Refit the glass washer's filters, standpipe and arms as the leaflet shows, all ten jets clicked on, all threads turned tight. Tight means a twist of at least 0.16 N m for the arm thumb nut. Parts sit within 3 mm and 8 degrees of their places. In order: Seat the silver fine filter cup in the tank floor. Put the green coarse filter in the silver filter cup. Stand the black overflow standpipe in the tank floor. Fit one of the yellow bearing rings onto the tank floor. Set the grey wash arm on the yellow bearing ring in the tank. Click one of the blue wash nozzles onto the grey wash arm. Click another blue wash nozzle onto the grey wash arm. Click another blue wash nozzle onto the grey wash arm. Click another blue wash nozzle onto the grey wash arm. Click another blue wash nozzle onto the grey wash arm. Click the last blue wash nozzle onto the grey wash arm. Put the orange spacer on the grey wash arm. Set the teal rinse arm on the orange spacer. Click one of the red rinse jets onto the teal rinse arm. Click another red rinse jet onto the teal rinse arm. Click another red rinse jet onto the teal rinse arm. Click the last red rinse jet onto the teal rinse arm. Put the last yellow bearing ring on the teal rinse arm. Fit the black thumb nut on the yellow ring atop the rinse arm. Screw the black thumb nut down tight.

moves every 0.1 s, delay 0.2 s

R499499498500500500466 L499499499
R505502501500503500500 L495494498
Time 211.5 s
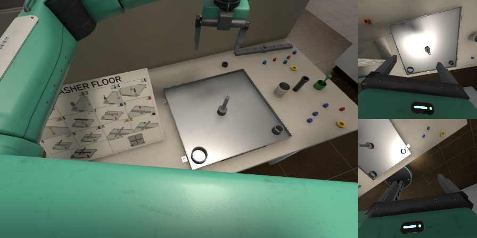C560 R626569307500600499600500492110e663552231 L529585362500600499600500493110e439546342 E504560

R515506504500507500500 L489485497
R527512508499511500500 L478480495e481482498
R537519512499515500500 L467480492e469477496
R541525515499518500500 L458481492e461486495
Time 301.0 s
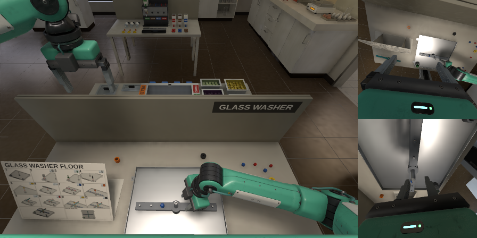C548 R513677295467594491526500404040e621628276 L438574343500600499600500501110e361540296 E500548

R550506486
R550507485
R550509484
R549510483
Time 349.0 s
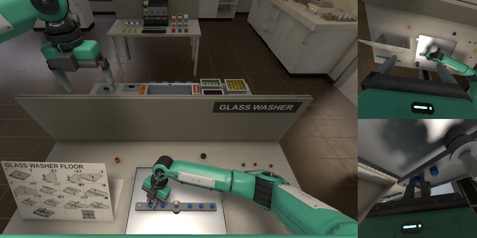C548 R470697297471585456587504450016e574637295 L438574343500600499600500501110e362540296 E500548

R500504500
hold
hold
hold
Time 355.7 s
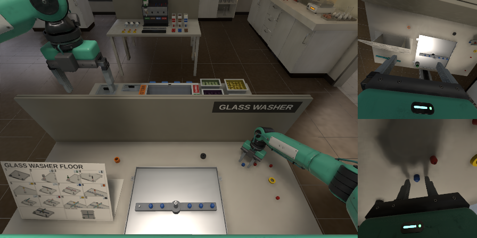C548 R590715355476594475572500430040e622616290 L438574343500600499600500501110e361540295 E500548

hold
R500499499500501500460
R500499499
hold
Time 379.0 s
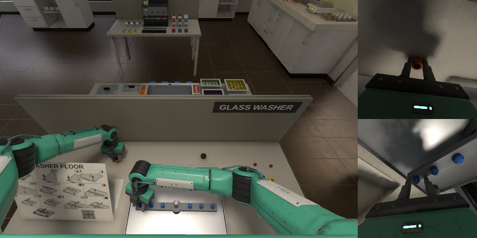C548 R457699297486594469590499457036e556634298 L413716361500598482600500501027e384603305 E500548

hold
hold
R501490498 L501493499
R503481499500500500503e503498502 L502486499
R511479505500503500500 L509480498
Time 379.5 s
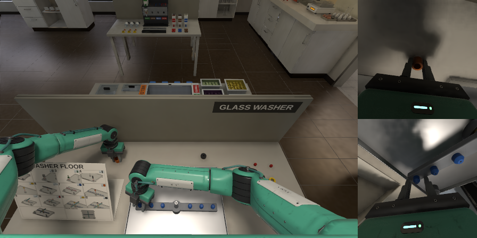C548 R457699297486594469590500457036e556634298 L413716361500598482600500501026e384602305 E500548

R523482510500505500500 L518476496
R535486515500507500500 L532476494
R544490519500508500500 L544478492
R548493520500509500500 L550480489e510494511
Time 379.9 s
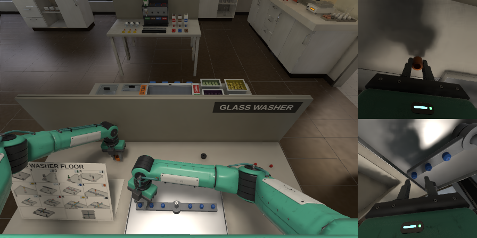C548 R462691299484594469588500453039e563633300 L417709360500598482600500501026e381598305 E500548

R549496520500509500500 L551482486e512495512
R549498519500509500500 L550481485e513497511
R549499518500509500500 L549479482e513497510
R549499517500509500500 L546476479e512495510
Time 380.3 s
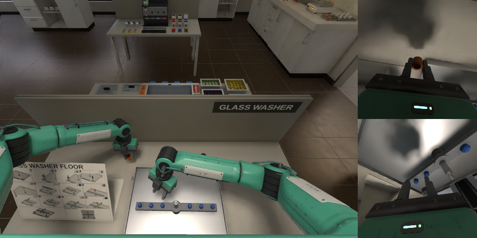C548 R482688308480594472581500442039e582631300 L437700356500598482600500501026e383595309 E500548

R550500517500509500500 L543474476e510494509
R550501516500509500500 L540471473e508494508
R550501515500509500500 L537469471e507492508
R550501515500509500500 L534470468
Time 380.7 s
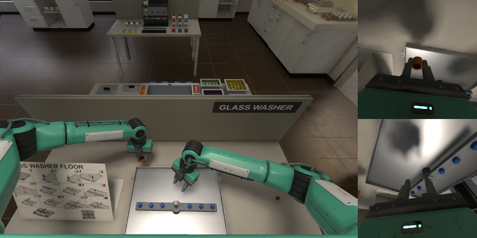C548 R503688317477594475572500431039e602627295 L457690348500598482600500501026e388593313 E500548

R550501515500509500500 L532471465
R551502515500509500500 L531475462
R551502514500509499500 L531480460
R550502513500509499500 L533489458
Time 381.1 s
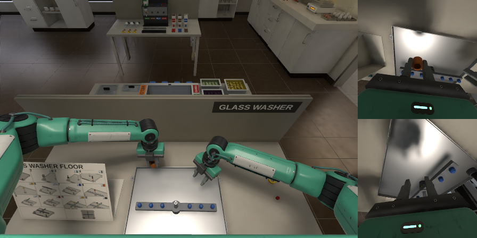C548 R525689324473594478562500422039e619621288 L472677334500598482600500501026e390590316 E500548

R550503513500509500500 L533498457e525511508
R550503513500509500500 L532508457e528514507
R551503513500509500500 L530513461
R551504513500509500500 L522515470
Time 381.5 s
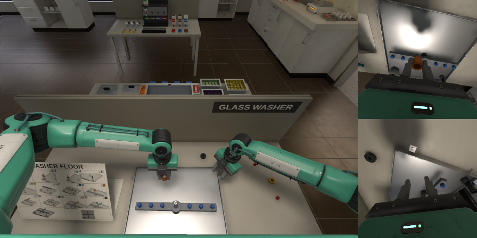C548 R548690331470594482551499414039e631615281 L487672317500598482600501501026e398592319 E500548

R550504512500508500500 L513514480
R549504513500508499500 L506508491
R549504513501509499500 L501502497
R549504513501509500500
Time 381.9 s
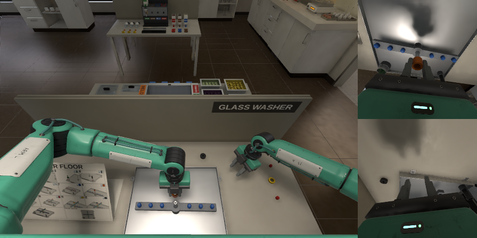C548 R570692337468594486538499408039e639608274 L497678304499598482600501500026e407600320 E500548

R550505512500509500500
R550506513500509499500
R550506513500509499500
R549506514500509500500
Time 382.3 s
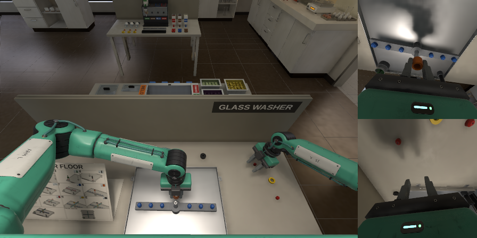C548 R593695343466594491525499403039e644604270 L497679303500598482600500501026e408601319 E500548

R549507513500509500500
R548508513501509499500
R545508512501508499500
R534508509500507499500
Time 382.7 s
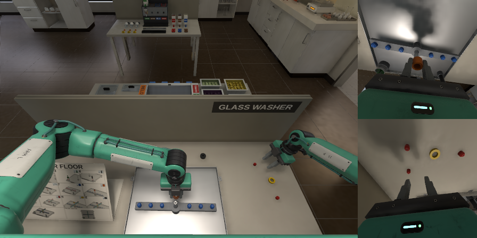C548 R615698350465594495512499401039e644604270 L497679303500598482600500501026e408601319 E500548

R522507506500505499500
R510504503
hold
hold
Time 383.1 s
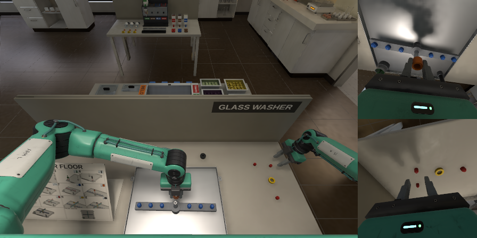C548 R631703354466594498501499400039e641606273 L497679303500598482600500501026e408601319 E500548

hold
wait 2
L498500499
R497498499 L497500499
hold
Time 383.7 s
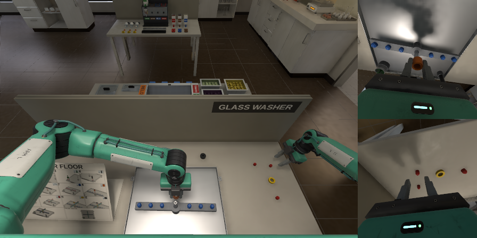C548 R632703355466594499501499400039e641606274 L497679303500598482600500501026e408601319 E500548

hold
hold
hold
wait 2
L499501494
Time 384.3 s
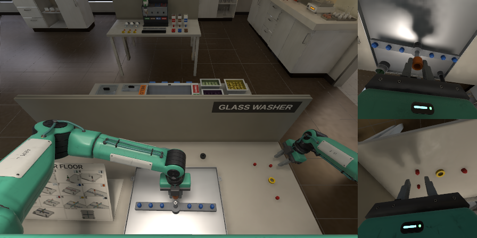C548 R632703355466594499501499400039e641606274 L497679303500598482600500500026e407601319 E500548

L499503489
L500503487
L500503488
L499508493
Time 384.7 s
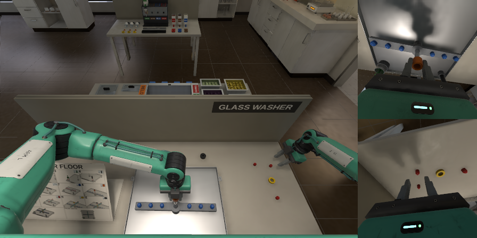C548 R632703355466594499501499400039e641606274 L497680300500598482600500501026e407602319 E500548

L499513498
L499515499
L499516499
L499521499e505507497
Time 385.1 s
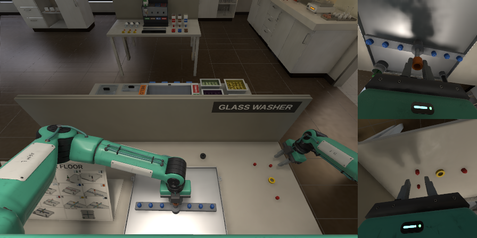C548 R632703355466594499501499400039e641606274 L497684298500598482600500501026e408604318 E500548

L500528499
L500523499
L500517499
L500509499
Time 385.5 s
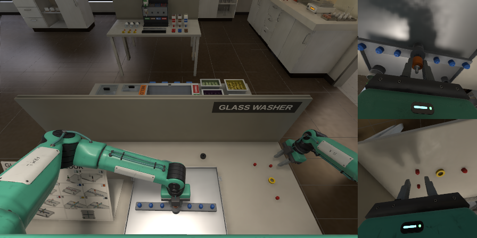C548 R632703355466594499501499400039e641606274 L497694298500598481600500501026e410608316 E500548

hold
hold
hold
L500499499500500500521
hold
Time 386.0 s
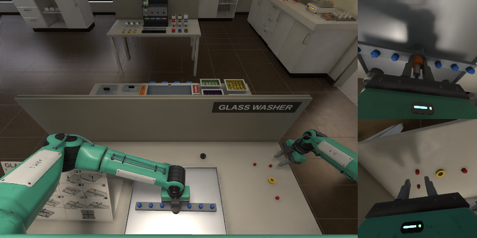C548 R632703355466594499501499400039e641606274 L497698298500598482600501501025e410611314 E500548

hold
hold
hold
hold
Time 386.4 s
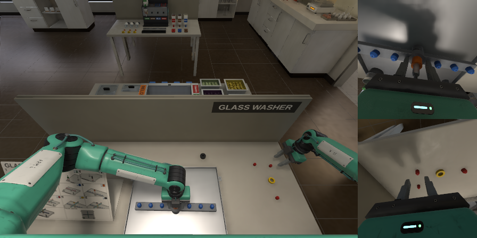C548 R632703355466594499501499400039e641606274 L497698298499598481600501501046e410611314 E500548

hold
L499488499
L499475499500499500512
L498463498500496500500e492484508
L496455497498492500500e488481508
L490451494497490500500e481479505
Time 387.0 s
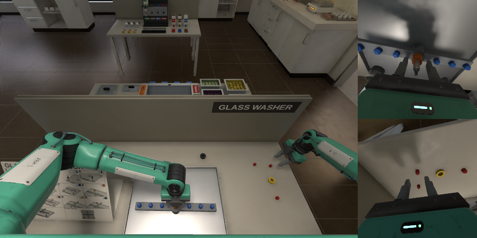C548 R632703355466594499501499400039e641606274 L497693298500598482600501501058e409609315 E500548

L483452491497489499500
L472460486497489499500
L461471482497490500500
L454486480497490500500
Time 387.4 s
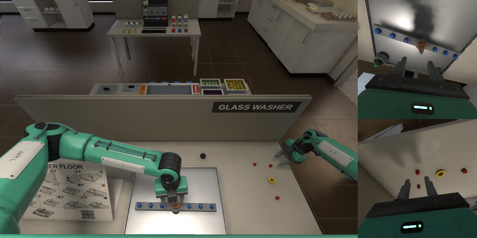C548 R631703355466594499501499400039e641606273 L493672296503598479599500515058e400600317 E500548

L451499479497490499500e448490468
L451508479497490499500e449491463
L453514480497489499500e452491459
L453518481497490499500
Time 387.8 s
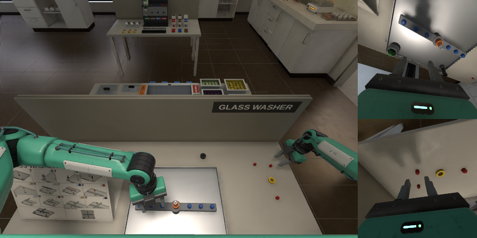C548 R632703355466594499501499400039e641606274 L474665288508597476595500530058e379595306 E500548

L453519482497490499500
L453520483497490499500
L453520484498490499500
L453519486498490499500
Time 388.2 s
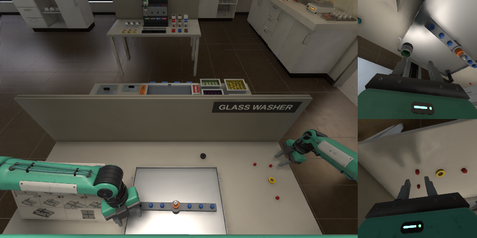C548 R632703355466594499501499400039e641606274 L454672280514595473589500545058e359591286 E500548

L453518486498491498500
L451516488498491498500
L450513489497490498500
L450509490497490498500
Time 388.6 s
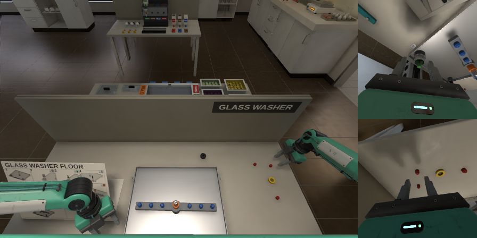C548 R632703355466594499501499400039e641606274 L434681274520594472581500558058e346582265 E500548

L449507492498491499500
L448504494498491499500
L448502495498490498500
L448501496499490498500
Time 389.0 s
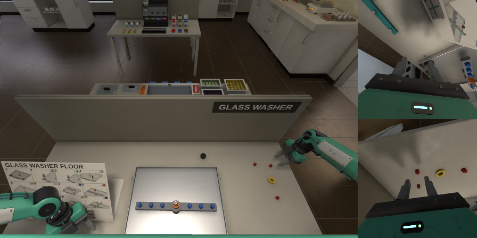C548 R632703355466594499501499400039e641606274 L412686270527592472572500570058e340571248 E500548

L448502496499491498500
L448504496498491498500
L448507495498491498500
L450512493498492497500
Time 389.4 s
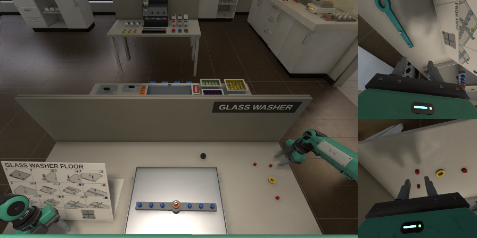C548 R632703355466594499501499400039e641606274 L388687268534590474561500580058e338562237 E500548

L452517492498492497500
L456523491499491498500
L461525489499492498500
L472522491499494498500
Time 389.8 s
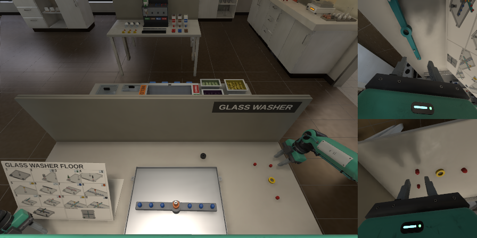C548 R632703355466594499501499400039e641606275 L366692266541588476549500587058e338561236 E500548

L483517495500496499500
L492510497500498500500e501508511
hold
hold
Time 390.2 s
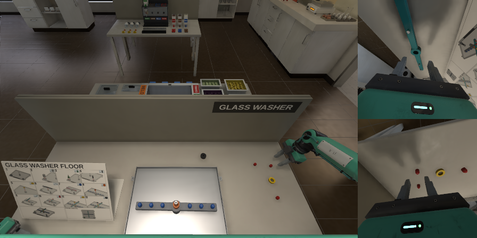C548 R632703355466594499501499400039e642606274 L353702262546586480540500591058e339568241 E500548

hold
hold
hold
L501499499
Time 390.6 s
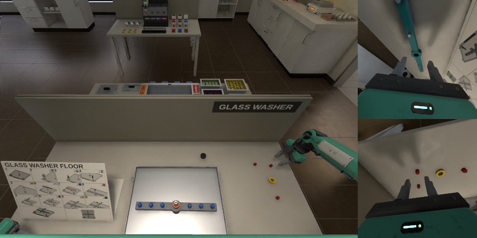C548 R632702355466594499501499400039e642606274 L352702262546586480540500592058e339568243 E500548

hold
hold
L501499499
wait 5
L504507496500499500500
L507516494
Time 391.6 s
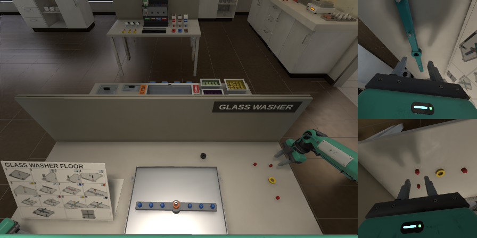C548 R632702355466594499501499400039e642606274 L353702262546586480540500592058e339568242 E500548

L510521493500499500500
L510522492
L510519493
L509515495
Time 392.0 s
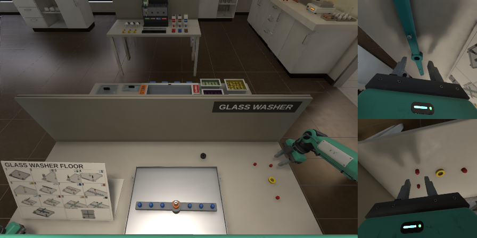C548 R632702355466594499501499400039e642606274 L356710260547586480539500592058e340572246 E500548

L505508497
hold
hold
L500499500500500500460
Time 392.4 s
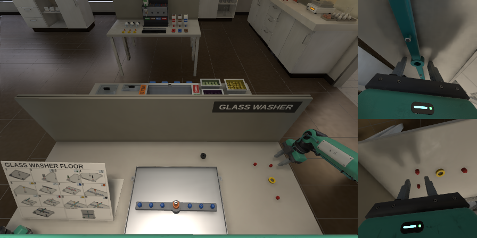C548 R632702355466594499501499400039e642606274 L359715258547586480539500592058e341577249 E500548

L500500500500499500460
L500500499500499500460
L500500499500500500465
hold
hold
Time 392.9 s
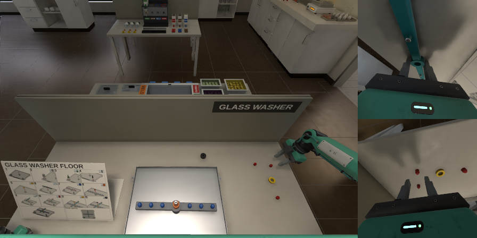C548 R632702355466594499501499400039e642606274 L359715258547586480538500592035e341577249 E500548

L500494499
L501486499500501501500
L501476497500505500500
L502466494500509500500
L506457489500512500500
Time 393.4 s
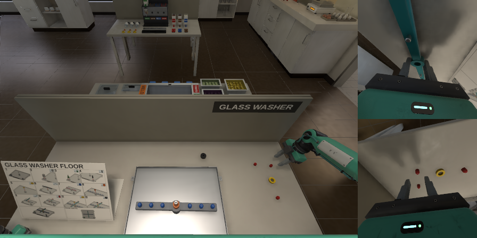C548 R632702355466594499501499400039e642606274 L359709258546586479541501591035e340572245 E500548

L511453483500515499500
L519459473500516499500
L525469465500515499500
L531482461500515499500
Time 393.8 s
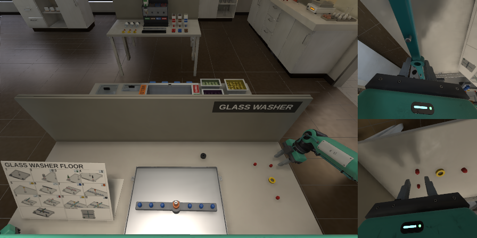C548 R632702355466594499501499400039e642606274 L364691251540587470560500580035e338558231 E500548

L535494460500514500500
L537503461500514500500
L538508463499514500500
L540512466499513500500
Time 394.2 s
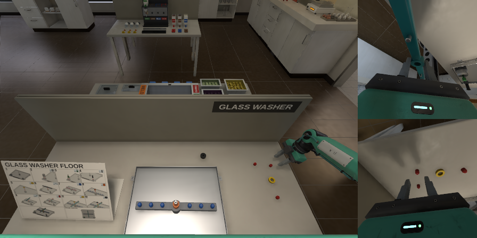C548 R632702356466594499501499400039e642606275 L376687236533587463574500567035e339553227 E500548

L542514469500513499500
L544514473500513499500
L546513479500512500500
L549511487500512500500
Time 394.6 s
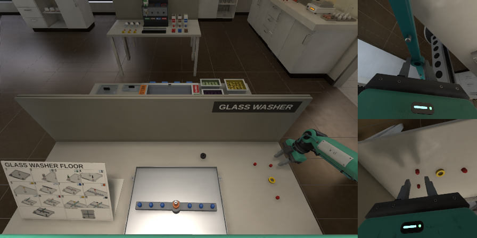C548 R632702355466594499501499400039e642606275 L394692222526586456586500550035e338561234 E500548

L551508494500512500500e512547532
L550503504500511500500e516545533
L548498514500510500500e518540534
L545492522500510500500e521536533
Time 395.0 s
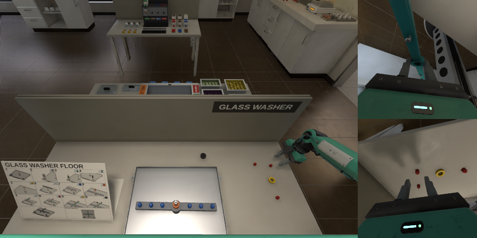C548 R632703355466594499501499400039e641606275 L416697218517586452594500534035e342581247 E500548

L542487528500510500500e521530534
L539484531500510500500e523525536
L536483534500510500500e524520538
L533482536500509499500e526514540
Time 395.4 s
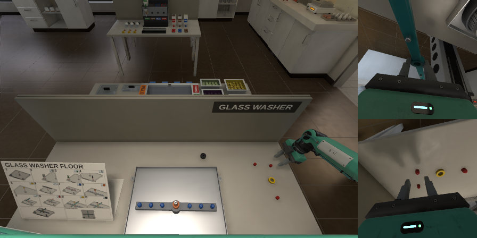C548 R632703355466594499501499400039e641606274 L438692230508586450599500517035e353599266 E500548

L531481537500508499500
L529480538500508500500
L528479539500508500500
L527479540500507500500
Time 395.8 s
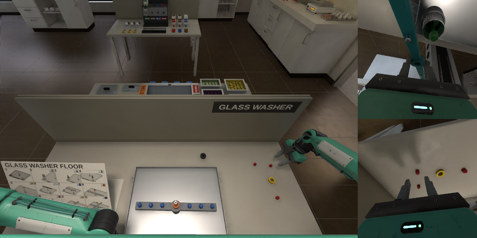C548 R632703355466594499501499400039e641606274 L450685245503586449600500505035e361604279 E500548

L526478540500507500500
L525478540501507500500e529492536
L525478541501506500500e529489534
L524478541500506500500e528489530
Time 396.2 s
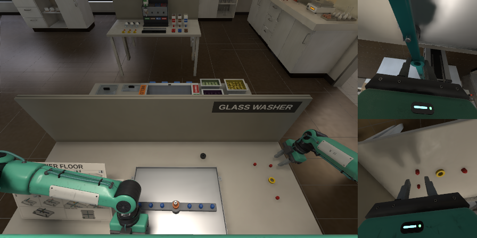C548 R632703355466594499501499400039e641606274 L463674265496586449600500492035e376603299 E500548

L524478541500506499500e527488528
L523478542500505499500
L523478542500505500500
L523479542501505500500
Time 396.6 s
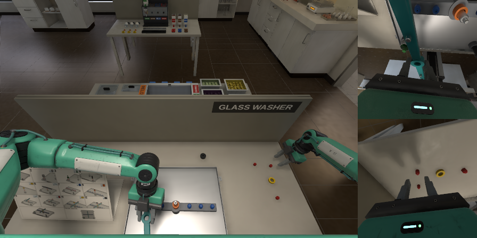C548 R632703355466594499501499400039e641606274 L473666282492586450599500484035e385599309 E500548

L523479542501504500500
L523480542500503500500
L524482541500503500500
L524488537501503500500
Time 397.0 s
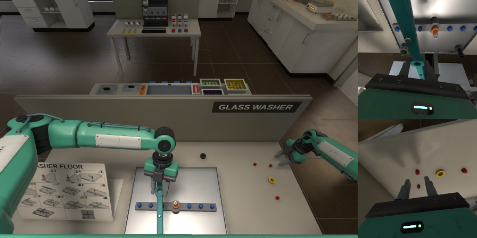C548 R632703355466594499501499400039e641606274 L483657301489586450597500477035e397594318 E500548

L524495529501503500500
L519506514e525501507
L513517498501501499500e518507502
L507529483501501499500e511515497
